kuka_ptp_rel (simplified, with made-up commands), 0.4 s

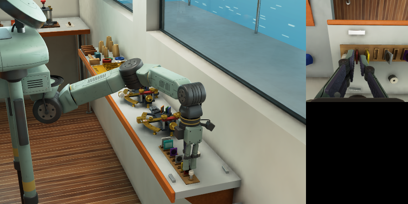R joints 17 112 94 70 67 94 -82, 582 -490 53, -1 0 -100, 9 100 0, 12. Torso joints 587. Base. Camera -29 -1547 776, 38 84 -38, 91 -41 1

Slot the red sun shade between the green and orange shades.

PTP_REL {A1 -0.41, A2 0.00, A3 -0.16, A4 0.58, A5 0.08, A6 -0.55, A7 -0.18}
GRIP(0.0)
